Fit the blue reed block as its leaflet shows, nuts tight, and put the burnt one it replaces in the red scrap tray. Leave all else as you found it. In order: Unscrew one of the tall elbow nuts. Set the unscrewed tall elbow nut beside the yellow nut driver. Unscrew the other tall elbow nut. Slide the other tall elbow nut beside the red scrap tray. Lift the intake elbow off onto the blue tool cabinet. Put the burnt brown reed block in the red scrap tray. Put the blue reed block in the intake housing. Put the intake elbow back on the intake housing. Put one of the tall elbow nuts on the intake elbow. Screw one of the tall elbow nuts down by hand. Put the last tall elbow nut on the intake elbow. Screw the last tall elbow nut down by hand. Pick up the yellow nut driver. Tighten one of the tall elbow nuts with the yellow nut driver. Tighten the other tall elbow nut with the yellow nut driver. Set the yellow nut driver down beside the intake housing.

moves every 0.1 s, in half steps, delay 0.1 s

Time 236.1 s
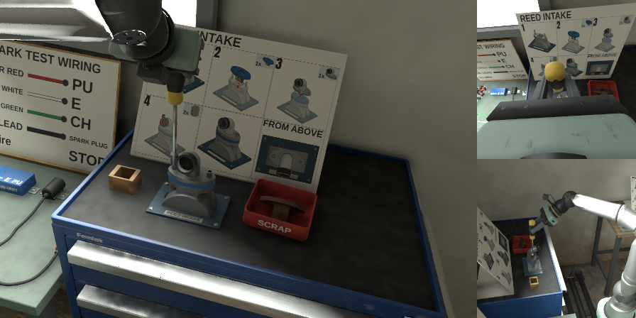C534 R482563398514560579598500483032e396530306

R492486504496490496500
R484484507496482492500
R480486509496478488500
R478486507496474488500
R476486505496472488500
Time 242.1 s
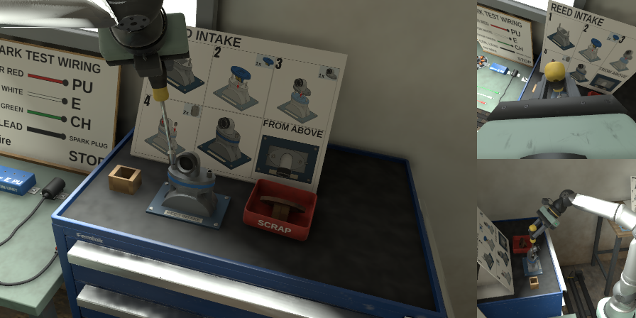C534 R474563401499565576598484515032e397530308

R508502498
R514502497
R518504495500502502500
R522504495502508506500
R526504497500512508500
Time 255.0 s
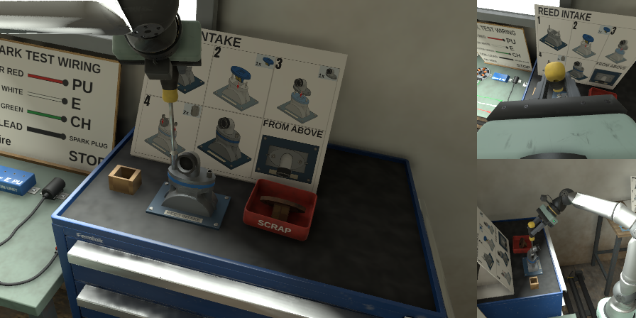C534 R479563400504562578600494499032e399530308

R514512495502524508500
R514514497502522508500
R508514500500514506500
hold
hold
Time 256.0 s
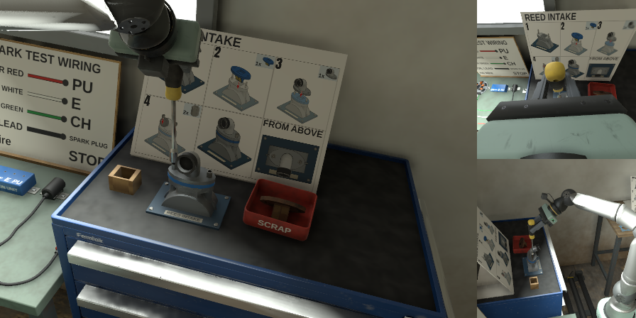C534 R480560400509562578600496491032e398530307

R478486505496474488500
R478486503496472488500
R478488501496472488500
R482490499498476490500
R486492497500482492500
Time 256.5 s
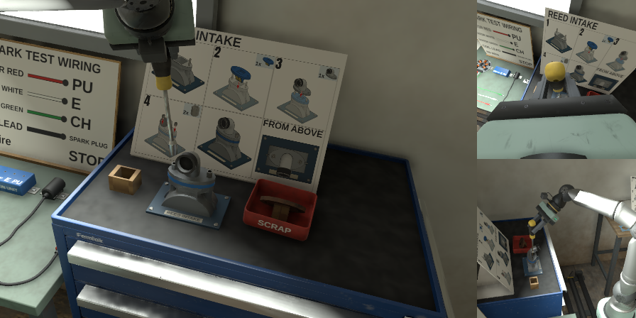C534 R475557401498565576598486515032e399530308

R494500498500490496500
R498508500
hold
hold
hold
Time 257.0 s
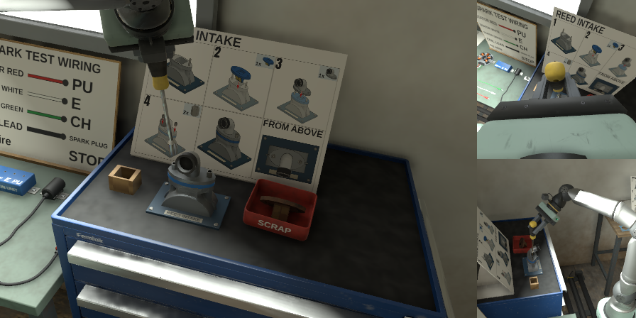C534 R473558400494565576596484521032e400530309

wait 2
R500510498
R500522496
R500524494
R500520496
R500514498
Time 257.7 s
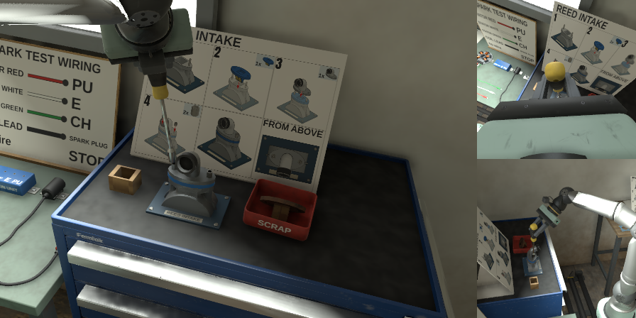C534 R473562399494565576596484521032e399530308

R500510500
R504506498
R508506500
R514506499500500502500
R520506497500502502500
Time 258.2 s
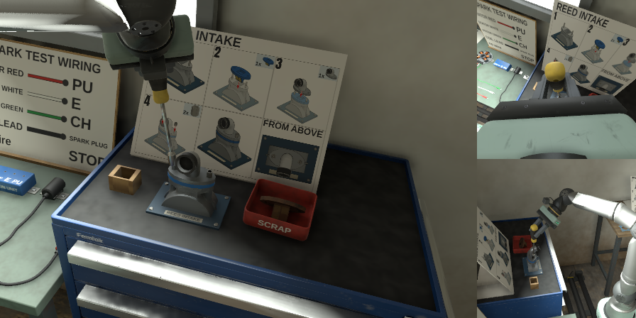C534 R474563399493565576596485521032e400530308

R524506499500506506500
R524508499500512508500
R520508501500518508500
R516510501500522506500
R514512501500524504500
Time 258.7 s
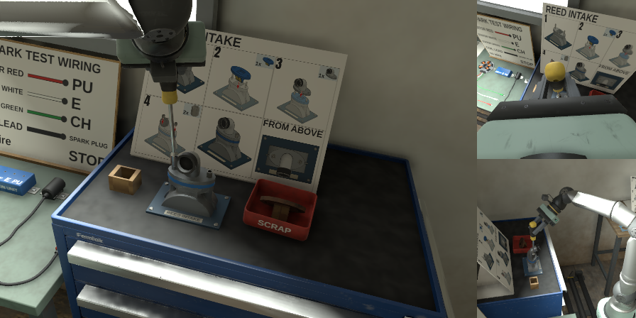C534 R479563399496562578599492511032e402530310

R514512499502524506500
R516514497502524508500
R514514497502522510500
R508514502500514506500
R504514504
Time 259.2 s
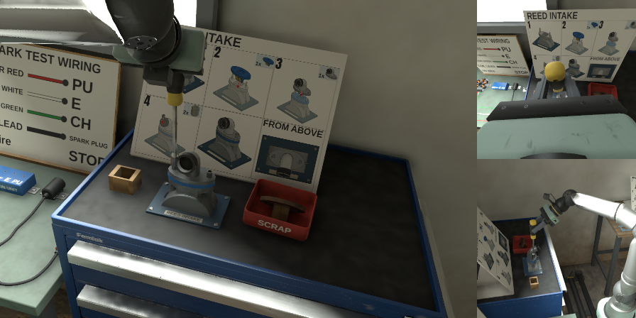C534 R482563397508560580600499490032e398530307

hold
hold
R500504504
R498494504498498500500
R494490508496490498500
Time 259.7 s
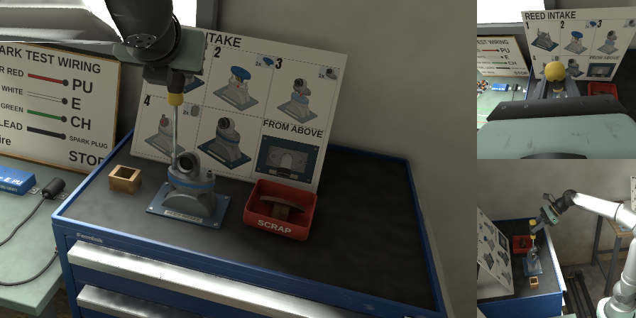C534 R482563398509561579599499490032e398530307

R490488510494480494500
R486492511494472494500
R484492509494470494500
R484494507496468492500
R484494505498468492500
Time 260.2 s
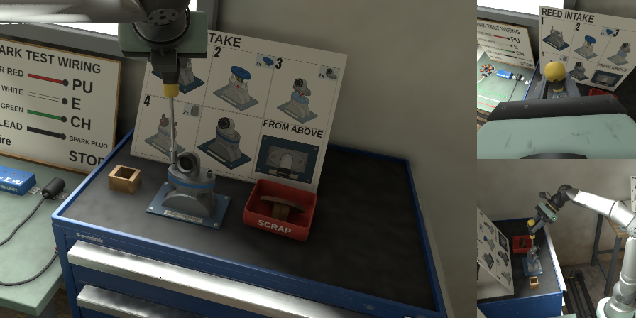C534 R478560400493565575599493516032e404530311

R486492501498468494500
R486492499498468494500
R488494494500468494500
R488494490502468496500
R490492488504468496500
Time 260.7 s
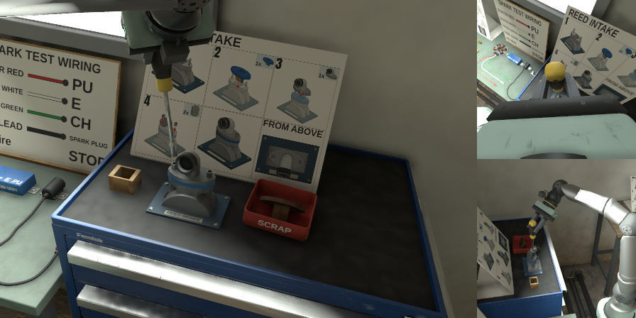C534 R475558399476567570590488542032e410531314

R491492486506468496500
R493494486506474498500
R498498488504480498500
R498502494502488498500
R498506498
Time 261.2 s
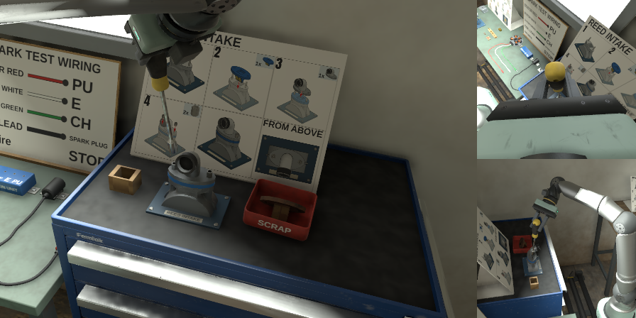C534 R473557396461565565576483562032e416532318

R498506500
hold
hold
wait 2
R502510498
R502522498
